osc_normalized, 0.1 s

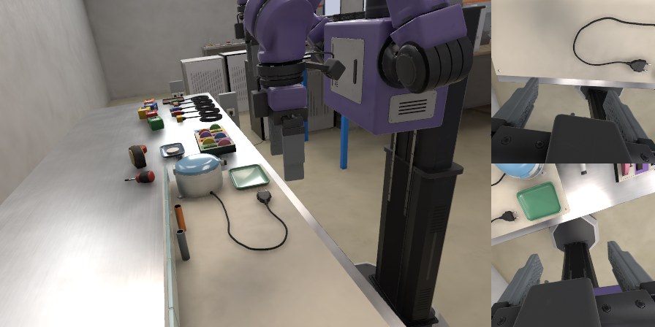R 354 -44 272, 0 0 -100, 0 -100 0, 94. L 373 343 174, 0 0 -100, 0 -100 0, 94. Base. Camera 473 800 379, -7 -91 -41, -99 12 -10

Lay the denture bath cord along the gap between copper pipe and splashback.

[0.000, 0.000, 0.000, 0.000, 0.000, 0.000, -1.00, 0.081, -0.009, -0.058, 0.000, -0.003, -0.111, -0.15, 0.000, 0.000, 0.000]
